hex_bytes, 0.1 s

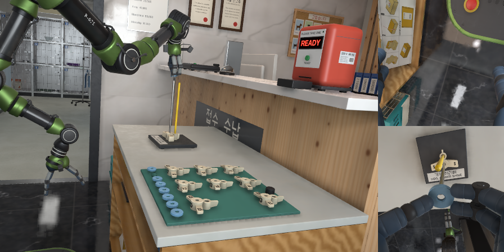R -61 64 1354, 9 99 7, 33 4 -94, 18, tips 0 -17 129, 12 18 131, -12 18 131. L -482 570 1211, 22 97 10, -87 24 -42, 126, tips 0 75 145, 12 -74 147, -12 -74 147. Base. Camera 1118, 2 21 98, 100 -9 0

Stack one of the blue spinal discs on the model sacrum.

7F48098518128467FFF9E800800800800800800800800800800800800800800800000800800800800800800800800800800800800
